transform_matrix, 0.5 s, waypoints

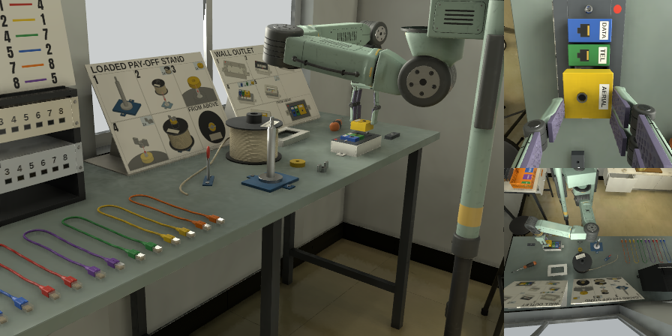R 433 -380 92, 0 1 -100, 96 -28 0, 49. Base. Camera 94 1282 464, 37 -88 -31, -92 -39 1
matrix: 0.278 0.961 -0.001 0.433 0.961 -0.278 0.008 -0.380 0.007 -0.003 -1.000 0.092; gripper: 0.049
base: 0.000 0.000 0.000

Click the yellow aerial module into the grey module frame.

matrix: 0.274 0.962 0.003 0.434 0.962 -0.274 0.002 -0.381 0.002 0.002 -1.000 0.080; gripper: 0.037
